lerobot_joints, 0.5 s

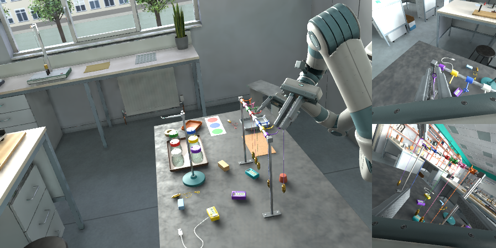R joints 18 38 1 131 -75 62 -53, 488 -139 232, 25 97 -7, 90 -20 39, 128. L joints 158 8 -115 130 122 -99 161, 395 173 381, 38 71 -60, 91 -39 12, 13. Torso joints 613. Base. Camera 219 1144 932, 43 -77 -46, -90 -41 -15
{"right_j1.pos": 18.3, "right_j2.pos": 38.0, "right_j3.pos": 0.7, "right_j4.pos": 130.6, "right_j5.pos": -74.8, "right_j6.pos": 62.2, "right_j7.pos": -53.0, "right_grip.pos": 100, "left_j1.pos": 158.1, "left_j2.pos": 8.2, "left_j3.pos": -114.6, "left_j4.pos": 129.8, "left_j5.pos": 121.8, "left_j6.pos": -98.7, "left_j7.pos": 161.1, "left_grip.pos": 10, "t1.pos": 613.4, "forward.pos": 0.0, "left.pos": 0.0, "turn_left.pos": 0.0}

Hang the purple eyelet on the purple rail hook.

{"right_j1.pos": 18.3, "right_j2.pos": 38.0, "right_j3.pos": 0.7, "right_j4.pos": 130.6, "right_j5.pos": -74.8, "right_j6.pos": 62.2, "right_j7.pos": -53.0, "right_grip.pos": 100, "left_j1.pos": 156.7, "left_j2.pos": 8.0, "left_j3.pos": -115.8, "left_j4.pos": 130.7, "left_j5.pos": 120.2, "left_j6.pos": -97.6, "left_j7.pos": 162.3, "left_grip.pos": 6, "t1.pos": 613.4, "forward.pos": 0.0, "left.pos": 0.0, "turn_left.pos": 0.0}
